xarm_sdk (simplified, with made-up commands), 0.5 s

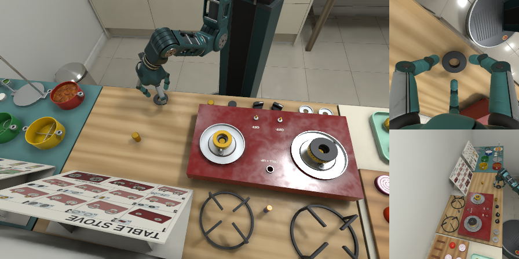R 415 -47 38, 0 0 -100, -62 79 0, 68, tips 0 -42 152, 37 21 152, -37 21 152. Base. Camera 680 435 654, -33 -38 -87, -65 75 -8
arm.set_servo_cartesian([414.6, -47.3, 38.3, -179.8, 0.0, -141.8])
arm.set_gripper_position(392)
arm.move_thumb(0.0, -42.4, 152.2)
arm.move_index(36.7, 21.2, 152.2)
arm.move_middle(-36.7, 21.2, 152.1)
base.move(0.0, 0.0, 0.0)

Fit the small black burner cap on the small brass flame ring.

arm.set_servo_cartesian([414.8, -47.8, 16.3, -179.7, 0.0, -141.8])
arm.set_gripper_position(351)
arm.move_thumb(0.0, -37.4, 152.2)
arm.move_index(31.2, 18.1, 151.7)
arm.move_middle(-32.2, 18.7, 152.1)
